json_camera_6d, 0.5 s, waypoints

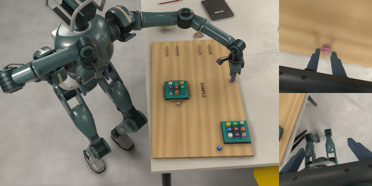R -183 -35 1471, 8 65 76, -75 54 -38, 110. L 491 -86 1869, 8 65 75, 4 -76 65, 29. Base. Camera 1450, -8 -65 -76
{"right": {"position": [-0.183, -0.035, 1.471], "rotation": [0.658, 0.536, -0.529, -0.749, 0.542, -0.382], "gripper": 0.110}, "left": {"position": [0.491, -0.086, 1.869], "rotation": [-0.996, 0.024, 0.083, 0.036, -0.759, 0.650], "gripper": 0.029}, "base": [0.000, 0.000, 0.000]}

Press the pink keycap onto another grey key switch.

{"right": {"position": [-0.183, -0.035, 1.471], "rotation": [0.658, 0.536, -0.529, -0.749, 0.542, -0.382], "gripper": 0.110}, "left": {"position": [0.492, -0.071, 1.885], "rotation": [-0.996, 0.017, 0.089, 0.045, -0.758, 0.650], "gripper": 0.025}, "base": [0.000, 0.000, 0.000]}
